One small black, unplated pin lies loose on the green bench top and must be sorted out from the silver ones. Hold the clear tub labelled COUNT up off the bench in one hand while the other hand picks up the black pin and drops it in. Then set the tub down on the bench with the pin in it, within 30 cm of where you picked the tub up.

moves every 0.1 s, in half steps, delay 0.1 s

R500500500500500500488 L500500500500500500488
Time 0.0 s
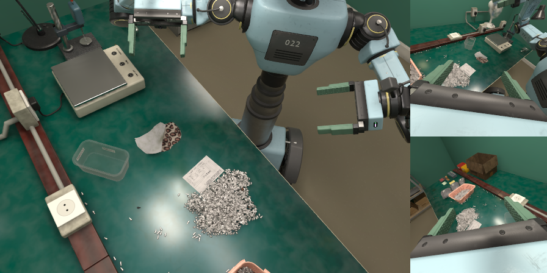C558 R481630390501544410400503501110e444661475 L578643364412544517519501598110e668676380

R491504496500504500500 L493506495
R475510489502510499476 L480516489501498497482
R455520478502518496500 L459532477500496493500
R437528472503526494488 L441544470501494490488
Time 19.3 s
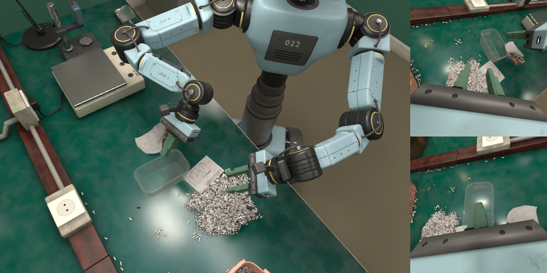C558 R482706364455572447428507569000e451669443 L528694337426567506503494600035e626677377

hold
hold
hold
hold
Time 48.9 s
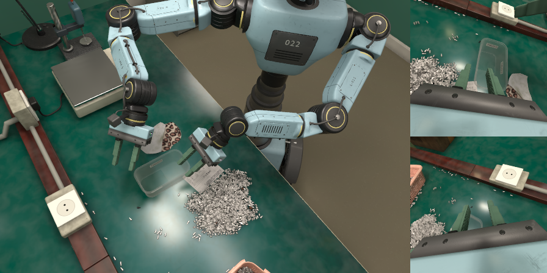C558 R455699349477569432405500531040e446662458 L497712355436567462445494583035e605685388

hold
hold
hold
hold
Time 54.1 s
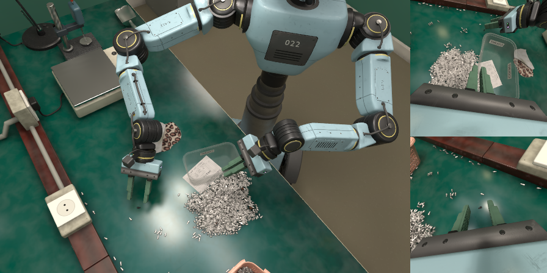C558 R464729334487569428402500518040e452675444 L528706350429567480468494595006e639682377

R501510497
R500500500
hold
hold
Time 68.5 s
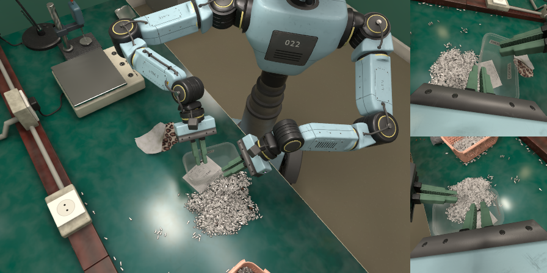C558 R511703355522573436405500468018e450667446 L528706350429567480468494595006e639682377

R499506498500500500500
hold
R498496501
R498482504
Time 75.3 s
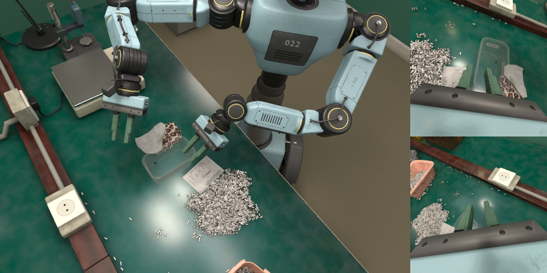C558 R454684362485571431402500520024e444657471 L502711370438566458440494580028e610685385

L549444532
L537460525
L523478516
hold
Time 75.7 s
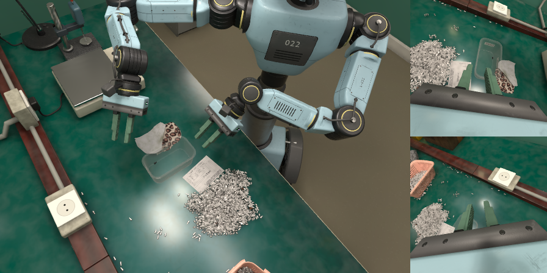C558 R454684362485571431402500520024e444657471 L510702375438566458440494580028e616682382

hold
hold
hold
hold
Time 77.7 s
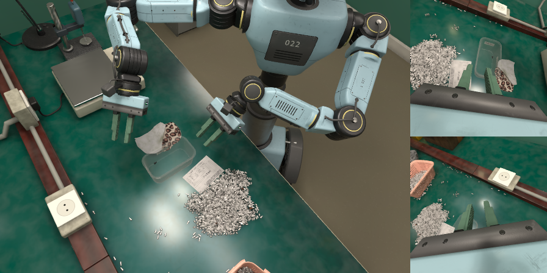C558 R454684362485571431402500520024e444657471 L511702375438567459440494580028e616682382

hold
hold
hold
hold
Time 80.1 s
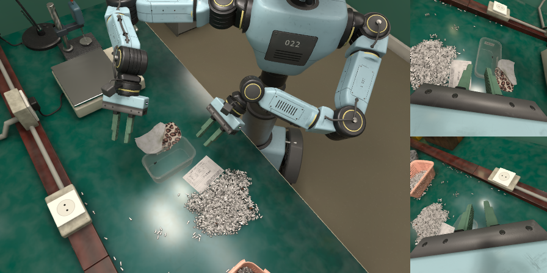C558 R454684362485571431402500520024e444657471 L511702375438567459440494580028e616682382

done
